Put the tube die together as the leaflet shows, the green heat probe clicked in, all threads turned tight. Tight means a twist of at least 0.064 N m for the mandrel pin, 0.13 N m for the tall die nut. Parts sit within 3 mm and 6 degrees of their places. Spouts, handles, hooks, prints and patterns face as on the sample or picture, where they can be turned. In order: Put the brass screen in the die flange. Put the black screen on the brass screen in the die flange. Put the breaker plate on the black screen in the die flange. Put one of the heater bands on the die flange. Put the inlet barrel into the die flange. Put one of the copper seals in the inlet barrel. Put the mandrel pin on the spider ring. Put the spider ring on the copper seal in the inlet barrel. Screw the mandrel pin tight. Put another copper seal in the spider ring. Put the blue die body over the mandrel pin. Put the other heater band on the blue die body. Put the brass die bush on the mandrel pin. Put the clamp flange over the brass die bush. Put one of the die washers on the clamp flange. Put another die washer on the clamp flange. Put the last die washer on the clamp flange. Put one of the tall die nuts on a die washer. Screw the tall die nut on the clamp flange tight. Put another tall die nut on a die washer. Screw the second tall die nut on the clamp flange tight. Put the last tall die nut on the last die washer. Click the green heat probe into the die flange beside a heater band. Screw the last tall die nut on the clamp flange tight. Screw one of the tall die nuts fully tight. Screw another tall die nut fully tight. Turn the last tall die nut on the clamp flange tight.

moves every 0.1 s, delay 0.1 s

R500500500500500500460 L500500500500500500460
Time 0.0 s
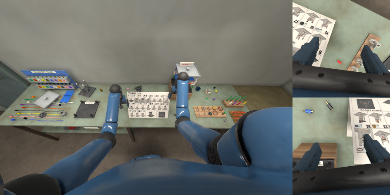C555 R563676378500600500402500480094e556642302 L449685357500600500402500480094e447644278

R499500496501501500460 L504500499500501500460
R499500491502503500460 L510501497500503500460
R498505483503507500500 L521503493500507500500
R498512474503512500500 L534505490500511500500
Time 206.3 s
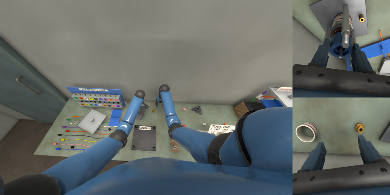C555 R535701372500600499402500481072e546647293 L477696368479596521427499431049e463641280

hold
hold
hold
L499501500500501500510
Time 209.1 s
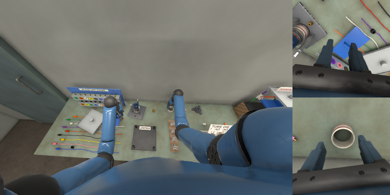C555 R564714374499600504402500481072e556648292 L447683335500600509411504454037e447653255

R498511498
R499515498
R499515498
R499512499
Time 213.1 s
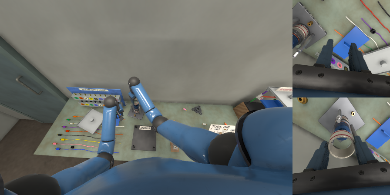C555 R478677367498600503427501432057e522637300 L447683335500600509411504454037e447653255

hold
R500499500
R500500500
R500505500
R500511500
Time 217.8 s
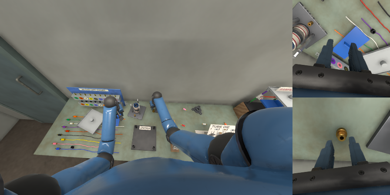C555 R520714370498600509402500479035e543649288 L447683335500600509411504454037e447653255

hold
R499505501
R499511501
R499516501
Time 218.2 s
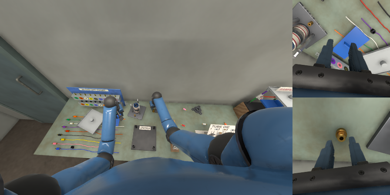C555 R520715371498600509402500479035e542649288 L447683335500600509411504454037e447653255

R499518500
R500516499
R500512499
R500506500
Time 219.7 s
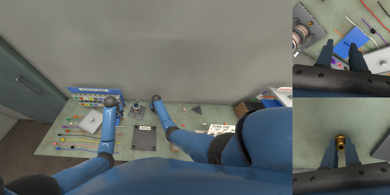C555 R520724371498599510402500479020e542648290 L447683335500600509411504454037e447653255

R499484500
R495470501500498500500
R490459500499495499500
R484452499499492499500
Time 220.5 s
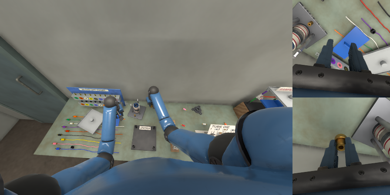C555 R511695371497600509407501464020e539648290 L447683335500600509411504454037e447653255

R471454499500488500500
R462466498500487501500
R454480498500486501500
R452496497500486501500
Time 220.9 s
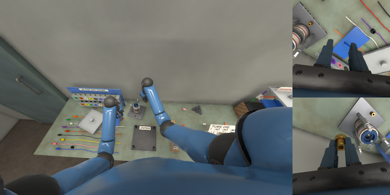C555 R497676370496600508415501447020e532643296 L447683335500600509411504454037e446653255

R456508497500488501500
R468511498500492501500
R481508499500495501500
R492503499
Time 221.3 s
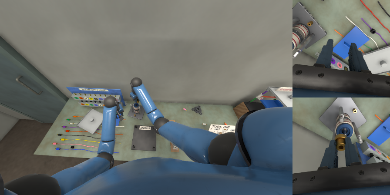C555 R479678369494600507426500433020e524639299 L447683335500600509411504454037e447653255

hold
hold
R500500500
hold
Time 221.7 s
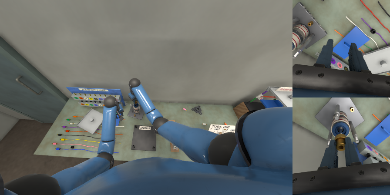C555 R477679368493599507427499431020e523639299 L447683335500600509411504454037e446653255

R500501500
R500506500
R500512499500499500500
R500516499
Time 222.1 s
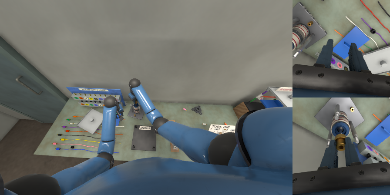C555 R477680369493599507427499431020e523639299 L447683335500600509411504454037e447653255

R500517500
R500516500
R500514500
R500513499
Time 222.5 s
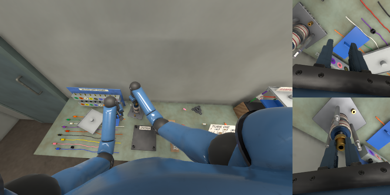C555 R476688369493600507428499431020e524640298 L447683335500600509411504454037e447653255

R500511499
R500506499
R500502500
hold
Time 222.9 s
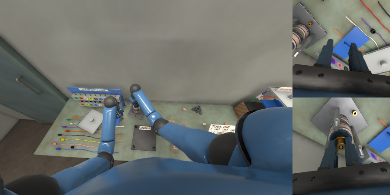C555 R476692368493599507428499431020e524640297 L447683335500600509411504454037e447653255

hold
R501499500500500500510
R501499500500500500506
hold
hold
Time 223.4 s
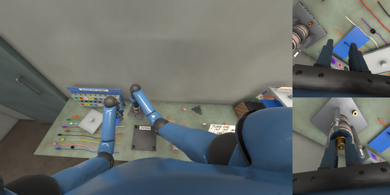C555 R477693369493599507428499431027e524640297 L447683335500600509411504454037e447653255

R500499499
R500494499
R500487500500500500530
R501477500500501500500
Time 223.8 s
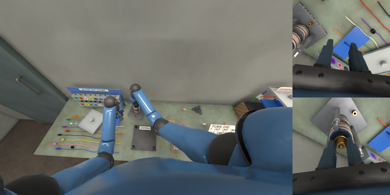C555 R477691368493599507428499431026e524640297 L447683335500600509411504454037e447653255

R506469498500502500500
R522473495499507500500
R539482492497512499500
R548491490496514499500
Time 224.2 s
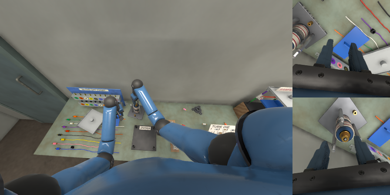C555 R483680367493600507423499436056e526641297 L447683335500600509411504454037e447653255

R548499490497514499500
R542509490496513497500
R534516490496511496500
R521517493497509496500
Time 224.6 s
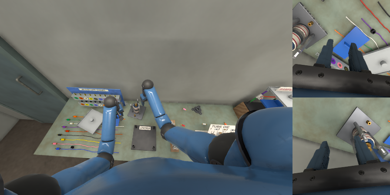C555 R502680363497600502412498453056e534646293 L447683335500600509411504454037e446653255

R510513496498506497500
R504506499499503499500
hold
hold
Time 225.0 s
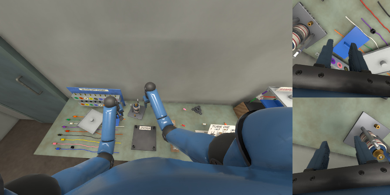C555 R507685362500600500408500460056e537647290 L447683335500600509411504454037e447653255

R500500499
R500501499
R500505500e500505500 L500505500e500505500
R500513500e500513501 L500514500e500514500
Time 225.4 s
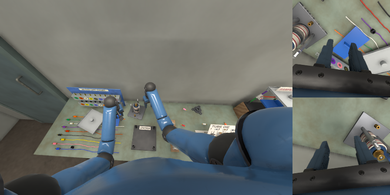C555 R507685362500600500408500460056e537647290 L447683335500600509411504454037e447653255

R500520500e500520500 L500520499e500520500
R500522500e500521500 L500521500e500521500
R500519500e500520500 L500519500e500520501
R500513500e499516501 L500513500e500516501
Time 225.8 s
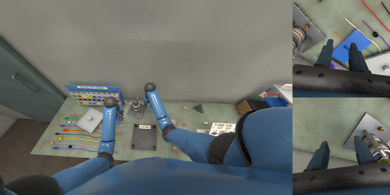C555 R507686362500600500408500460056e537646290 L447684335500600509411504454037e447652255

L500505500
hold
hold
hold
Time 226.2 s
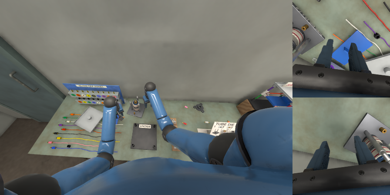C555 R507685362500600500408500460056e537647291 L447683335500600509411504454037e447653255

hold
R507501500500503499500
R515502501500506499500
R528503503501510499500
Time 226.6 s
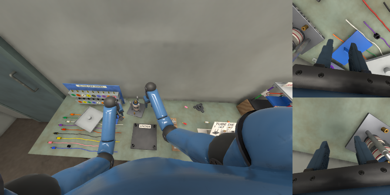C555 R509685362501600500407501463056e537647290 L447683335500600509411504454037e447653255

R539503504501514499500
R547504504501516499500
R550505505502517498500
R551505505502518498500
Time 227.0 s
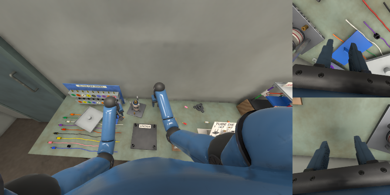C555 R527687364502600501401502484056e543649288 L447683335500600509411504454037e447653255

R550504505502518498500
R550505505502518498500
R551505505502518498500
R551505505502518498500
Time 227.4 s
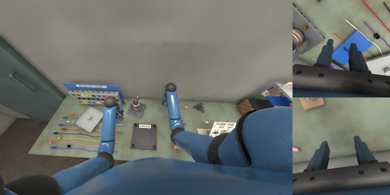C555 R549689366505600503401505511056e550650287 L447683335500600509411504454037e447653255

R551505505503518498500
R550504505503517498500
R550504505503517498500
R551505505503518499500
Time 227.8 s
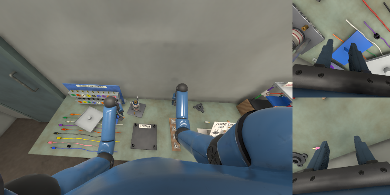C555 R571692369508600505408506538056e556650288 L447683335500600509411504454037e446654255

R552505505503518499500
R552505505503518498500
R552506505503517498500
R551507505503517499500
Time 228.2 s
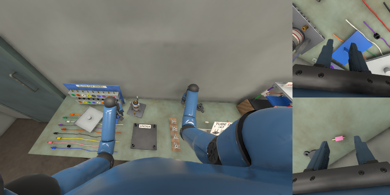C555 R595694371512599507422505562056e563647291 L447683335500600509411504454037e447654255

R551508504503517499500
R551510504504516499500
R550511505504516499500
R547513504503514498500
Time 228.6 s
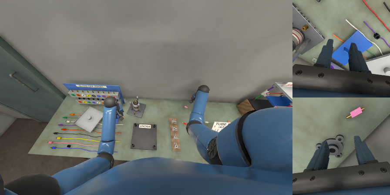C555 R617699374514599508440502580056e572643296 L447683335500600509411504454037e447653255

R541514504502512498500
R529512503502508499500
R517507502502504499500
R507503500501502499500
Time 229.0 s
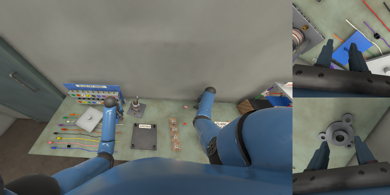C555 R633704375517598509454500589056e581637302 L447683335500600509411504454037e446653255

hold
hold
hold
hold
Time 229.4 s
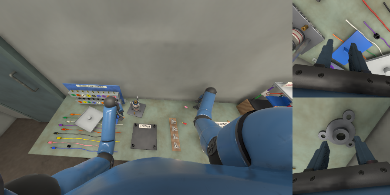C555 R634705375518598509455500589056e582636303 L447683335500600509411504454037e447653255

hold
R501504500
R501509500
R501514500
R501517500
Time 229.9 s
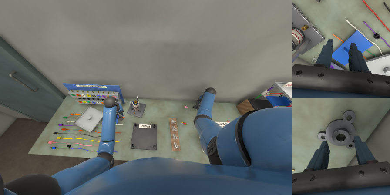C555 R635707375518598509455500589056e583636303 L447683335500600509411504454037e447653255

R500515500
R500511500
R500505500
hold
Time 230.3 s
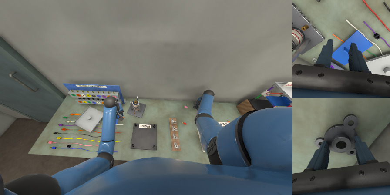C555 R635713375518598509455500589056e584634305 L447683335500600509411504454037e446653255

hold
R500500500500500500473
hold
hold
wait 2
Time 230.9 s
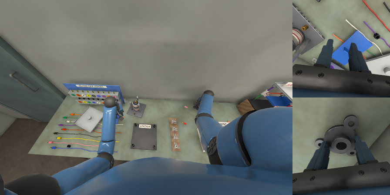C555 R635713375518598509455500589051e584634305 L447683335500600509411504454037e447653255

hold
hold
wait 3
R500493499
R498485499
